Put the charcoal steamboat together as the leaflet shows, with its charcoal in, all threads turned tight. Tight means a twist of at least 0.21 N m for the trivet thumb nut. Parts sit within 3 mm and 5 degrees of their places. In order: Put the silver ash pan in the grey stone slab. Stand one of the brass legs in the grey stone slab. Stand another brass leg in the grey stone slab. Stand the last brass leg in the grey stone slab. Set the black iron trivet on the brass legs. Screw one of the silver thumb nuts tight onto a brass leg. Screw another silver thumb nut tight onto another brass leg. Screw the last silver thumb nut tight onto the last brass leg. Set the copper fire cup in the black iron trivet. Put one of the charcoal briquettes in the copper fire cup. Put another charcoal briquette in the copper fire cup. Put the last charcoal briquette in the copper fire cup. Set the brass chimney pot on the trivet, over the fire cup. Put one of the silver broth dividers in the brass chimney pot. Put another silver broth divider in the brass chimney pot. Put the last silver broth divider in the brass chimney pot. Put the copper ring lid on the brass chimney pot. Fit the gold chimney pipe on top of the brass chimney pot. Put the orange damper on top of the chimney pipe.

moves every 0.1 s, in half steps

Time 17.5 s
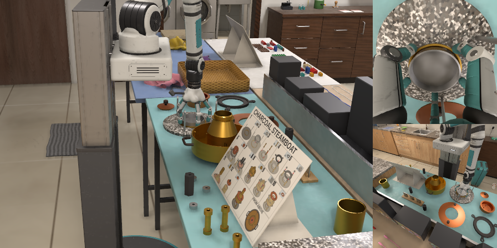C523 R511703742499600499582501557120t500431647i565479646m540555646r460555647l436479647e500541721

R499474498t500510500i493503500m495494500r505494500l506502500
R501448497t500512500i490504500m494491500r507491500l510503500
R510414494t500510500i489504500m493491500r507490500l511504500
R523390487t500506500i489504500m493490500r507490500l511504500
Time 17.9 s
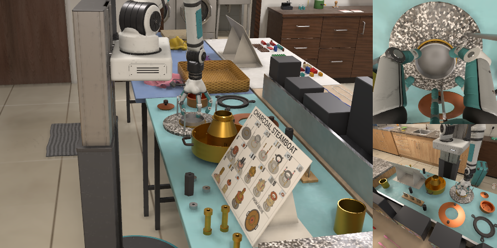C523 R512693742499600499582501557099t500443647i556482646m534547646r466547647l444482647e499532716

R541382473500496500500t500503500i489503500m493490500r507490500l511504500
R554388457500492500500t500505500i489504500m493490500r507490500l511504500
R564398440500492500500t500507500i489503500m493490500r507490500l511504500
R565410425t500510500i489504500m493490500r507490500l512504500
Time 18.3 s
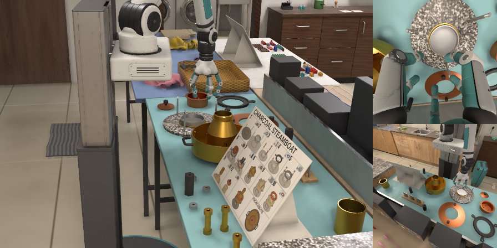C523 R525667732499600500579501561073t500451647i542486647m525534647r475534647l458487647e500513699

R561422411t500511500i489504500m493490500r507490500l512504500
R560430401t500512500i489504500m493491500r507491500l512504500
R556438392497502499500t500512500i490503500m497496500r503496500l505501500
R552444387497504499500t500511500i495501500m497496500r503496500l505501500
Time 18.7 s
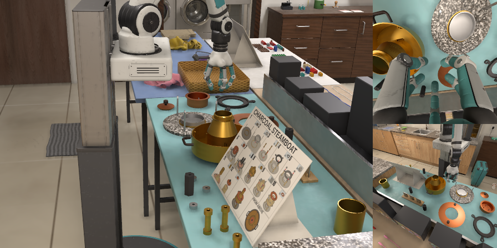C523 R537653710499600500580501560049t500465647i530491647m519526647r482525647l469490647e500502681

R545452381499506498500t500505500i496501500l503501500
R542458378499508498500t500501500i499500500m499499500l502501500
R536464374498510501500t500504499i493502498m496494498r504494498l507502498
R533466371498510501500t500502500i499500500m500499500r500499500l501500500
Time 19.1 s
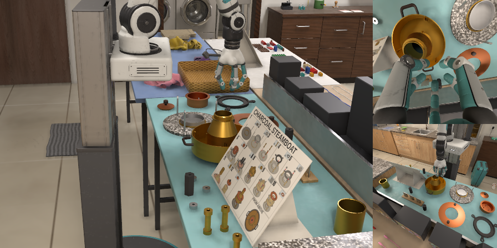C523 R546644685499600500583501555040t500470646i526492646m516522646r484522646l474491646e498495664

R529472368497512499500t500503499i496501499m498497499r502497499l504501499
R524476366497512499500t500500501i502499501m501502501r498502501l498500501
R520480365497512499500
R517482364497514499500
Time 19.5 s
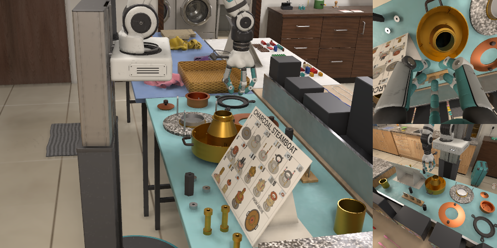C523 R551639657500600500588500548041t500471647i526491647m516523647r483522647l473492647e494492652

R512486364497514499500
R510490363497512499500t500500499i501500500r500501500
R505494362498512501500
R503498361498512501500
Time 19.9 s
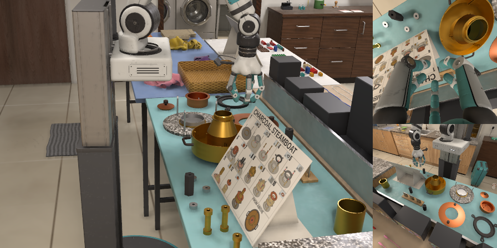C523 R553637628499600500592500540042t500471646i527491647m517523647r483523647l473492647e494492642

R498502361497510499500
R493504363497508499500
R486508363498508501500
R483512365498506501500
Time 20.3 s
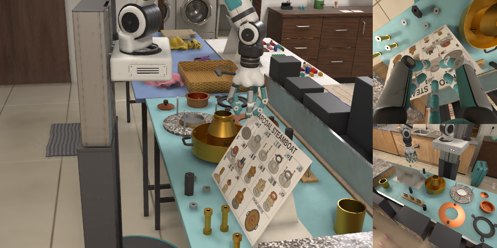C523 R551638599500600500594500534042t500471646i527491647m517523647r483523647l473492647e496494631

R478518364497504499500
R473524367497504499500
R468530371
R460536374
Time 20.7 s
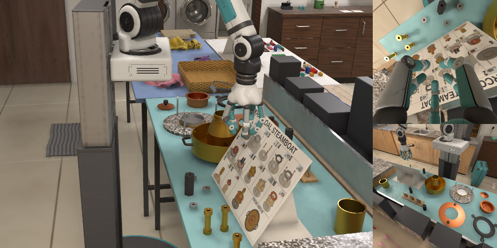C523 R545643572500600500595500532042t500471646i527491647m517523647r483523647l473492647e498500617

R454544378
R446552386498498501500
R439566400498496501500
R433578413498494501500
